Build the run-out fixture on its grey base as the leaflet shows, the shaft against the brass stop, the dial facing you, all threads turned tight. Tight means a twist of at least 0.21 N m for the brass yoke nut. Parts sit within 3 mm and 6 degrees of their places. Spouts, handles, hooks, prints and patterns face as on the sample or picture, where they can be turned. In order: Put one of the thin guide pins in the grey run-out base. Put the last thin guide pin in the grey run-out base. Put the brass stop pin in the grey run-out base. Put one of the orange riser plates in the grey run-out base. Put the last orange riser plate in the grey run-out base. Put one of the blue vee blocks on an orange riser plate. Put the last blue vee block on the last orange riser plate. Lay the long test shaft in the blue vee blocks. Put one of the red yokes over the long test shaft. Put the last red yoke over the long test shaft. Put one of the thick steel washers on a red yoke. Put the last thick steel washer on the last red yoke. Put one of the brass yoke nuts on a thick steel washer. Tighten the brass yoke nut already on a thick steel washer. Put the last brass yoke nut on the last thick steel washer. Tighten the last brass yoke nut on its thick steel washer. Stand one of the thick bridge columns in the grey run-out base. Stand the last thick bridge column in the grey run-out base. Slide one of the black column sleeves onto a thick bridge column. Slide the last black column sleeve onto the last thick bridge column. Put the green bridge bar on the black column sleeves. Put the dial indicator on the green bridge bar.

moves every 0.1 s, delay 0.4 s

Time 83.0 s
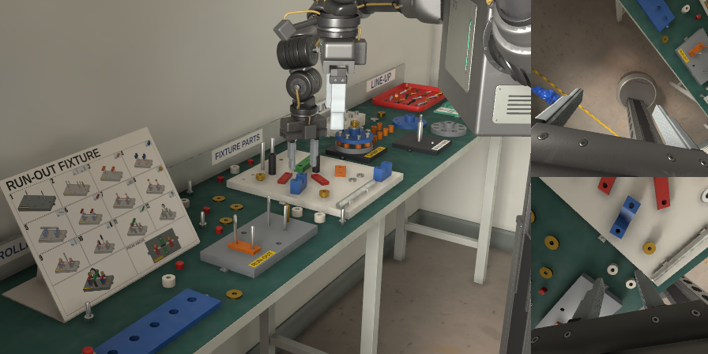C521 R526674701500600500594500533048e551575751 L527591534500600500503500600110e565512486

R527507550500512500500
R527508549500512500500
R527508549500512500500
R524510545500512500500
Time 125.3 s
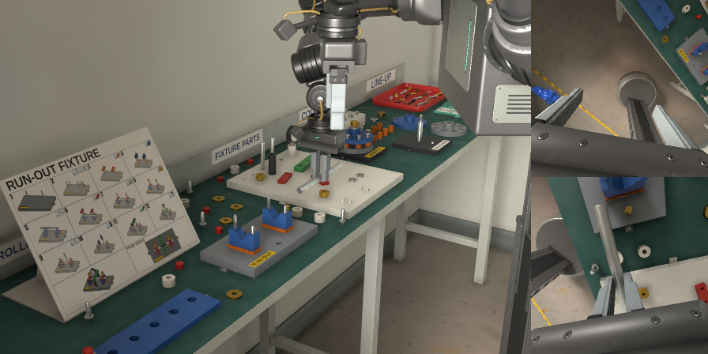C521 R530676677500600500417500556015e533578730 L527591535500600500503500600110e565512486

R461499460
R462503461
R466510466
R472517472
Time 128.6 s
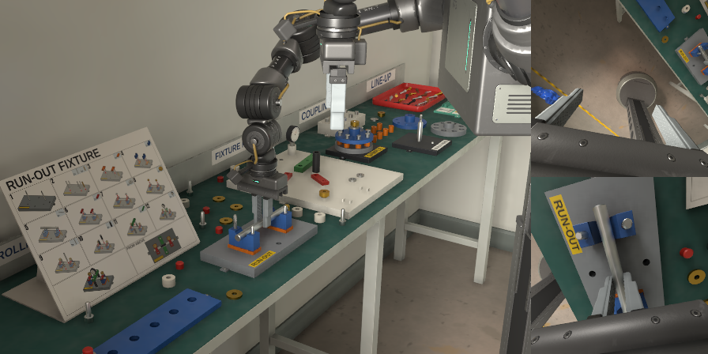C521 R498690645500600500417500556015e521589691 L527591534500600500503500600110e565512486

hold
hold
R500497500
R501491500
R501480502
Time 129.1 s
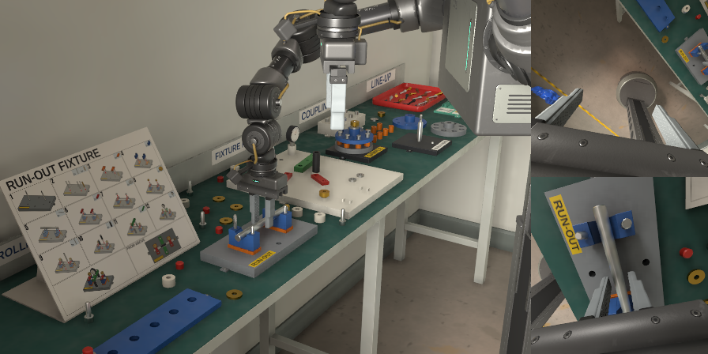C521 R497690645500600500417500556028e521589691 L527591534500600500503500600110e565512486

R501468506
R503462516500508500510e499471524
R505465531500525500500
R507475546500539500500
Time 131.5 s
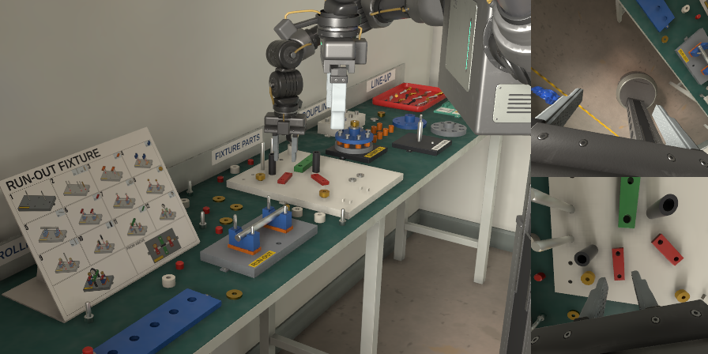C521 R513685737500600499595500470038e563586758 L527591535500600500503500600110e565512486

hold
R500503500500500500500
R500507500
R500513499
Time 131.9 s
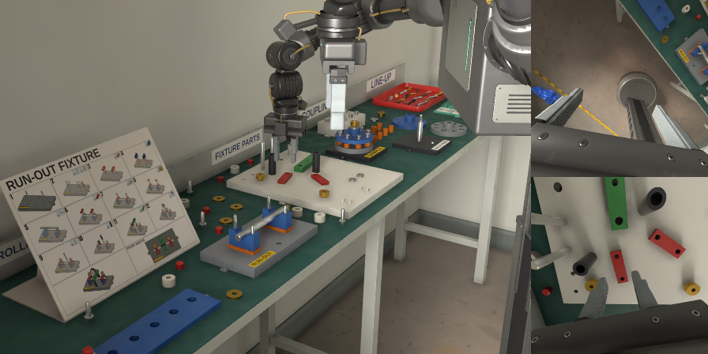C521 R513685737500600500594500465038e563586758 L527591534500600500503500600110e565512486

R501518500
R500522500e495508494
R500523500
R500519500
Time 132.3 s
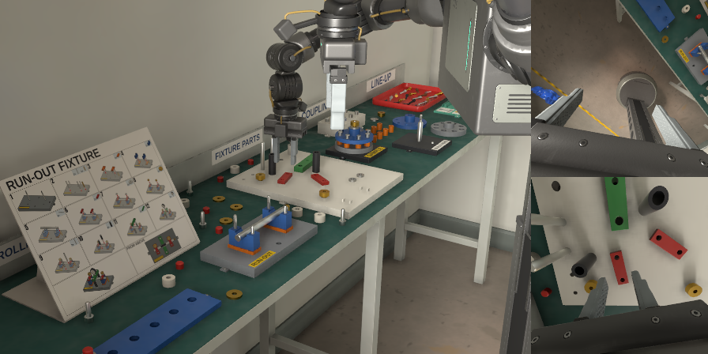C521 R513688737500600500594500465038e562588757 L527591534500600500503500600110e564512486

R501513500
R500507500
hold
hold
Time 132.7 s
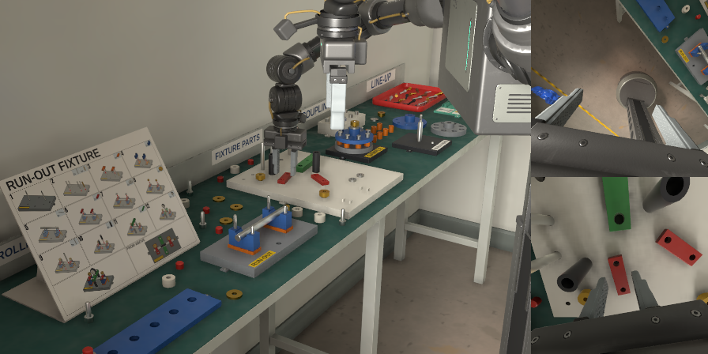C521 R514696737500600500594500465038e560592754 L527591534500600500503500600110e564512486

hold
R500500500500500500462
hold
hold
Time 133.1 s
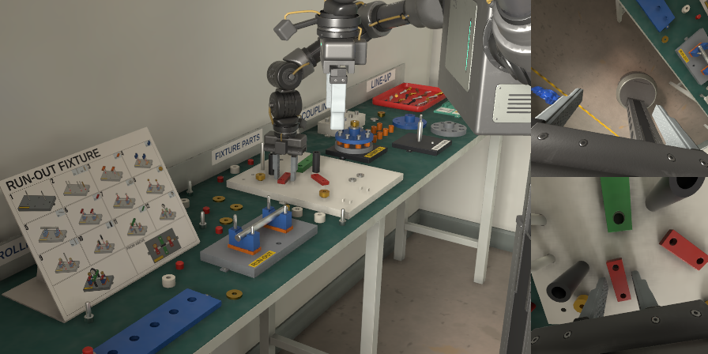C521 R514698737500600500594500465038e560593754 L527591534500600500503500600110e564512486

hold
hold
hold
hold
hold
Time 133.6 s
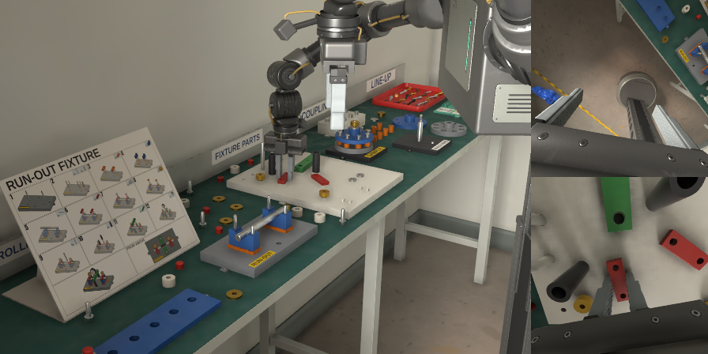C521 R513698737500600500594500465021e560593754 L527591534500600500503500600110e564512486

R500493499
R499485497
R497474487500497500500
R495468475500492500500
R490467461500487500500
R488473451500483500500
R487480445500482500500
R487486444500481499500e468495473
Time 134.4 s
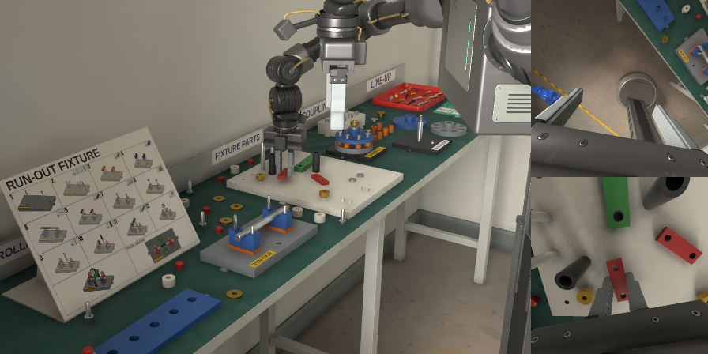C521 R513691734500600500595500467021e560589755 L527591535500600500503500600110e564512486

R486488443500481500500
R486489443500481500500
R487490443500482500500e466491461
R486489442500481500500e466489457
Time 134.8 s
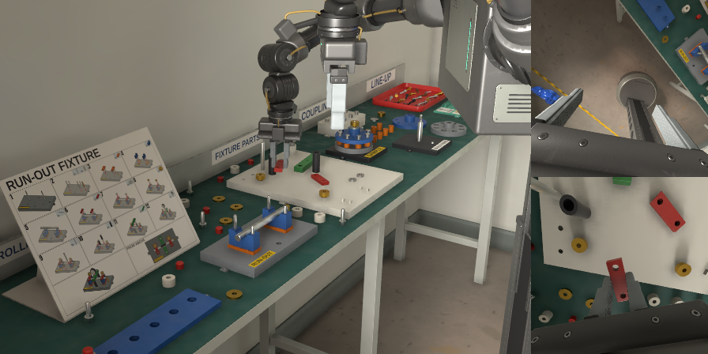C521 R508681714500600500600500490021e549586747 L527591534500600500503500600110e565512486

R486489442500481500500e469487456
R487489441500481500500e471486453
R487489443500482500500e473485450
R486489443500481500500e478489450
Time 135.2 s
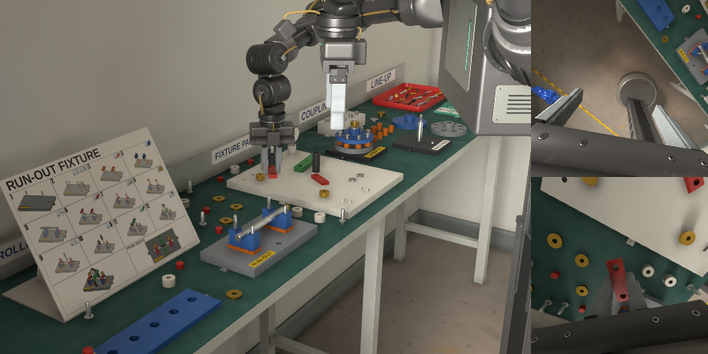C521 R502677691500600500599500517021e535583732 L527591535500600500503500600110e565512486

R486490443500481500500e481491447
R487490442499481500500
R486492443500482500500
R487496444500482500500
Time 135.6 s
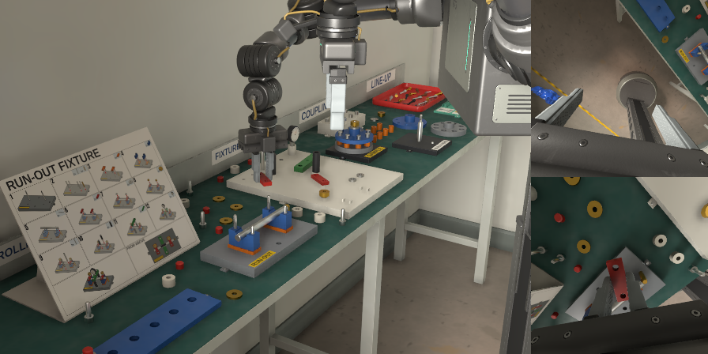C521 R496673668500600500591500542021e524578712 L527591534500600500503500600110e565512486

R488505448500481501500
R490512456499482501500
R494517473500485501500
R497516489500489500500
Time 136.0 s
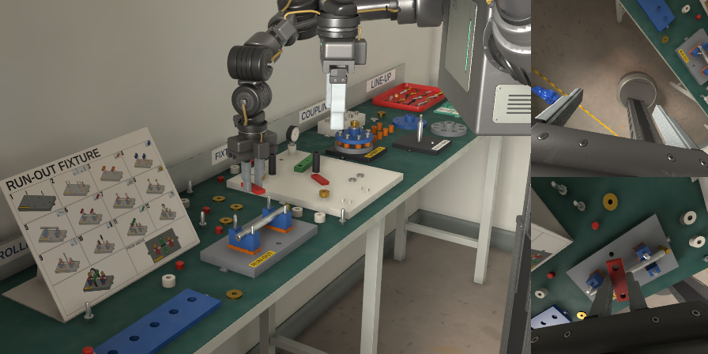C521 R491669645501600500577499564021e519576689 L527591534500600500503500600110e565512486

R499510499500494500500
hold
hold
hold
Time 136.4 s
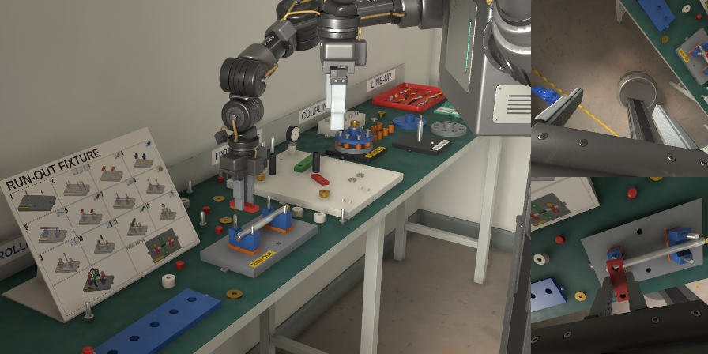C521 R487674629500600501559500580021e519580673 L527591534500600500503500600110e565512486

hold
R500500501
R500502501
R501504501
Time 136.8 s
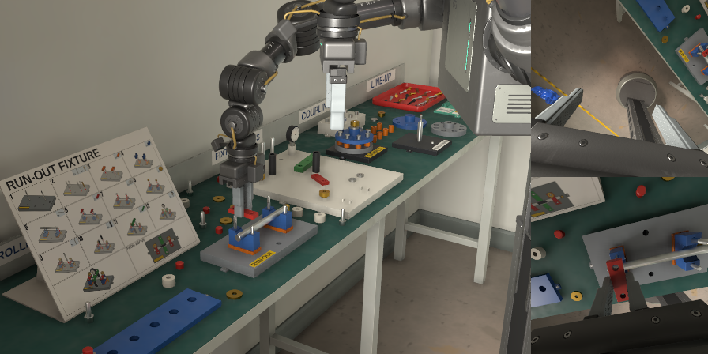C521 R487676629500600500557500582021e519580673 L527591535500600500503500600110e565512486

R501505501
R500505501
R500505500
R500505499
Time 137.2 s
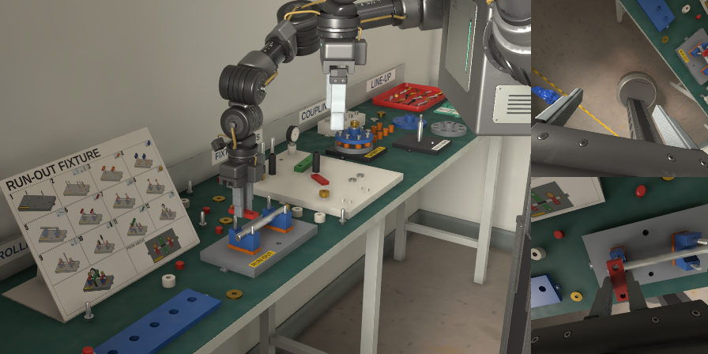C521 R487677629500600500557500582021e519581673 L527591534500600500503500600110e565512486

R500505500
R500506500
R500506500
R501506500
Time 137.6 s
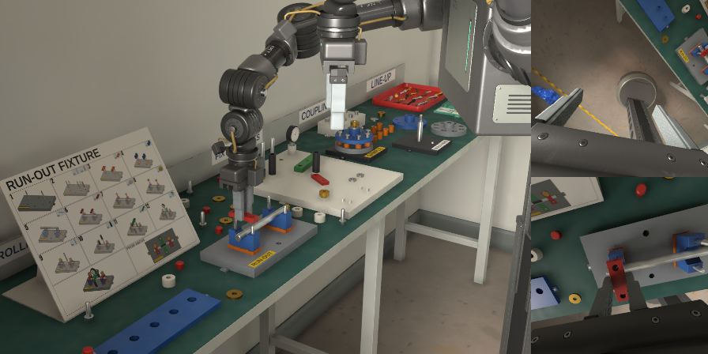C521 R487679629500600500557500582021e520582673 L527591534500600500503500600110e565512486

R501505500
R500505500
R500505500
R500506500
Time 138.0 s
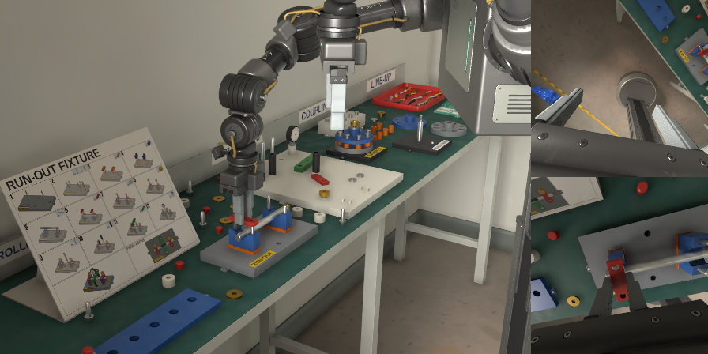C521 R487682629500600500557500582021e520584672 L527591534500600500503500600110e565512486

R500506500
R500506500
R500505500
hold
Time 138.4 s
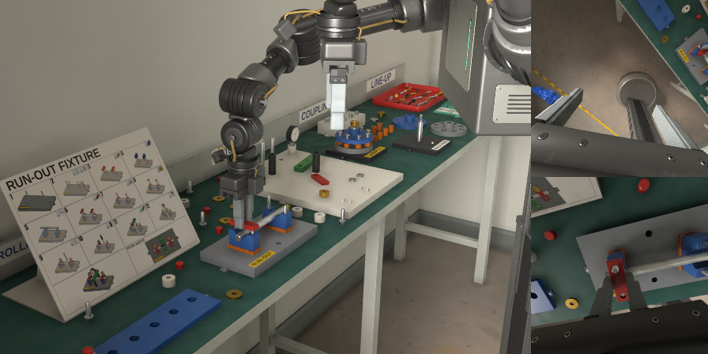C521 R487684629500600500557500582021e520586671 L527591534500600500503500600110e565512486

hold
R501500501500500500513
hold
hold
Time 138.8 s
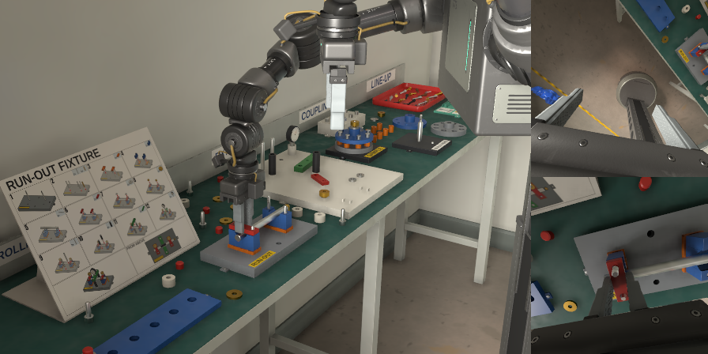C521 R487686629500600500557500582021e521587670 L527591534500600500503500600110e565512486

hold
R500500500
R500496500
R500489500
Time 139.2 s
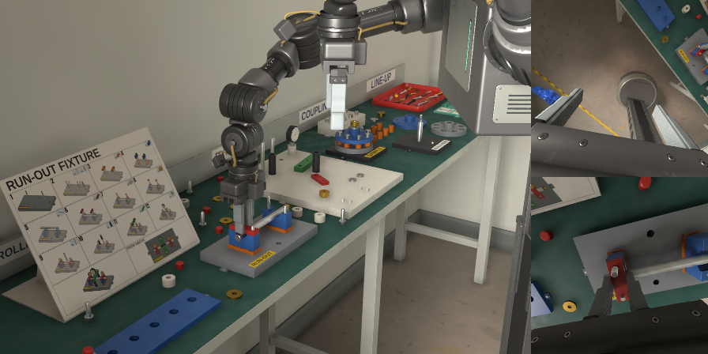C521 R487686629500600500557500582034e521587671 L527591534500600500503500600110e565512486

R501477504
R504466508500500500504
R510464521500501500500
R517470535500502500500e497477548
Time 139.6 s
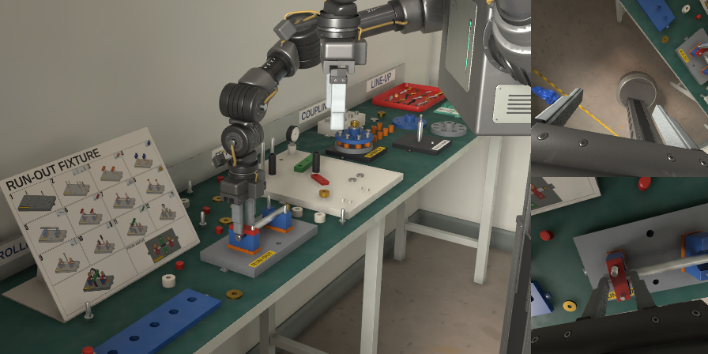C521 R487684629500600500557500582034e520586671 L527591534500600500503500600110e565512486

R522481546500505500500e502482557
R524491550500507499500
R525500552500508499500
R525505551500507499500
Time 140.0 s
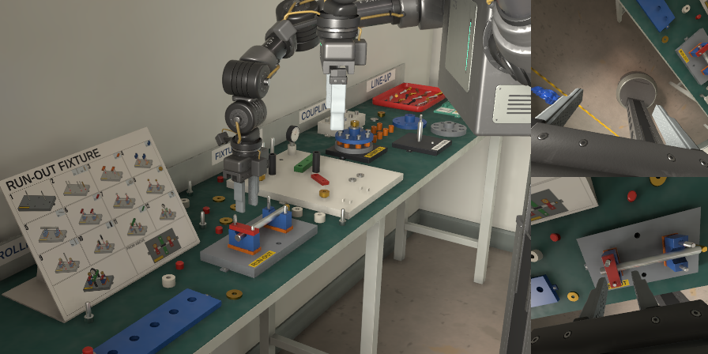C521 R491672637499600500558500582038e519577685 L527591534500600500503500600110e565512486

R525507551500507500500
R525507551500507500500
R525508551500508500500
R525508553500508499500
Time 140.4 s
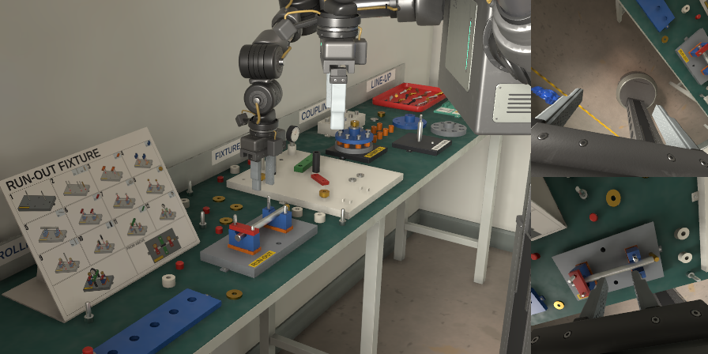C521 R501670658500600500566500575038e523575708 L527591534500600500503500600110e564512486

R525508552500508499500e528500546
R524507551500508500500
R525507550500507500500
R525507551500507500500
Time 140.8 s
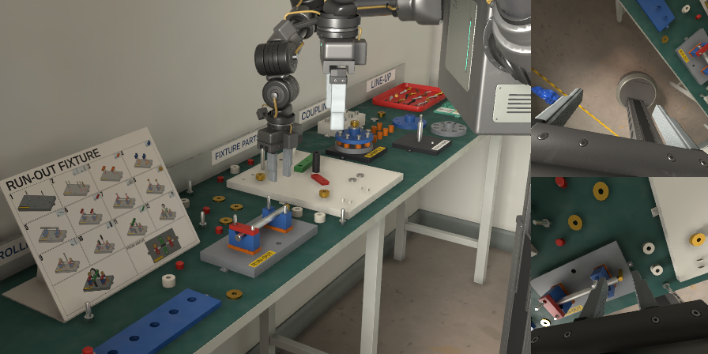C521 R511673679500600500573500568038e532577729 L527591534500600500503500600110e564512486

R525507551500508500500
R525508552500508500500
R524508551500508500500
R525509551500507499500e541495529
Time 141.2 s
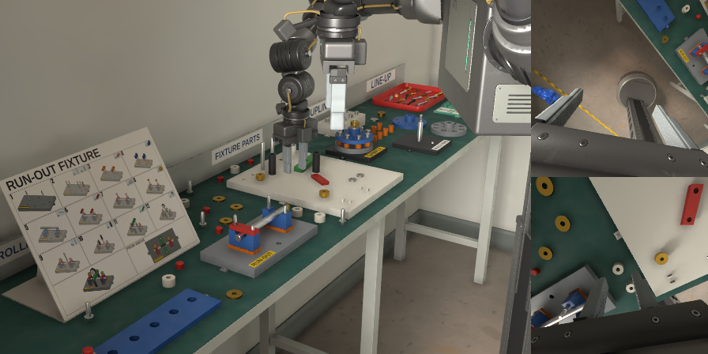C521 R521676699500600500580501560038e546577746 L527591534500600500503500600110e565512486

R523510548500507499500
R520511543501508500500
R516512533501507500500
R510511520500505500500
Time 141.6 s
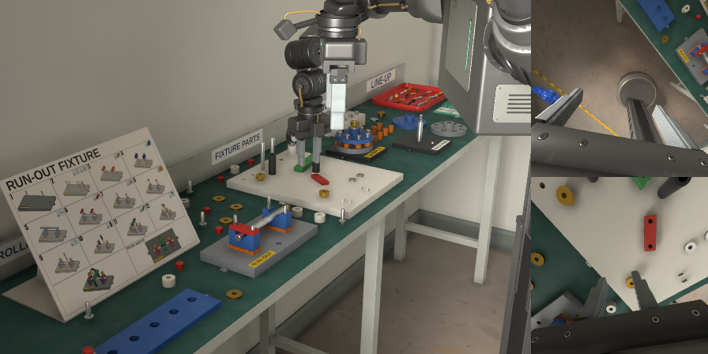C521 R531679720500600500586500550038e564577760 L527591535500600500503500600110e565512486

R504507509500503500500
R501503503
hold
hold
